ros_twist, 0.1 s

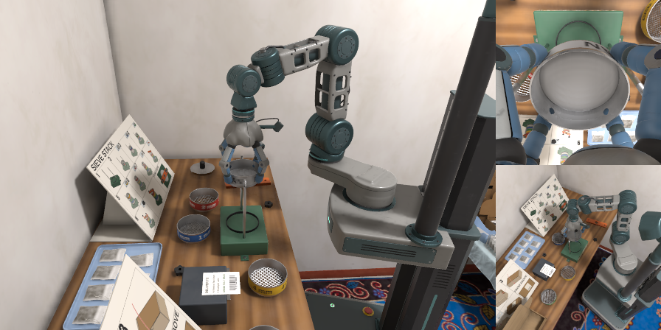R 438 94 1039, 0 0 -100, 49 87 0, 96, tips 0 -57 157, 59 0 158, 0 59 158, -57 0 157. Base. Camera 264 956 1529, 16 -87 -47, -98 -19 2

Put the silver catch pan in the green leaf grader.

twist: {linear: {x: 0.003, y: 0.002, z: -0.277}, angular: {x: 0.00, y: 0.00, z: 0.00}}
gripper: {position: 0.081}
thumb: {thumb_x: 0.000, thumb_y: 0.000, thumb_z: 0.000}
index: {index_x: 0.000, index_y: 0.000, index_z: 0.000}
middle: {middle_x: 0.000, middle_y: 0.000, middle_z: 0.000}
ring: {ring_x: 0.000, ring_y: 0.000, ring_z: 0.000}
cmd_vel: {linear: {x: 0.000, y: 0.000}, angular: {z: 0.00}}
